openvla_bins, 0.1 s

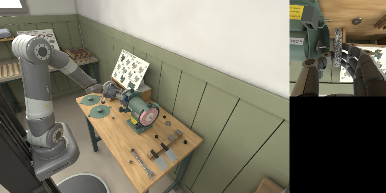R -176 -9 1149, 60 19 78, -63 -49 61, 14, tips 0 -20 175, 30 17 178, 0 17 178, -30 17 178. Base. Camera 882, 5 -81 -58

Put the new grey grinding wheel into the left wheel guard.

129 128 127 128 128 128 0 128 128 128 128 128 128 128 128 128 128 128 128 128 128 128
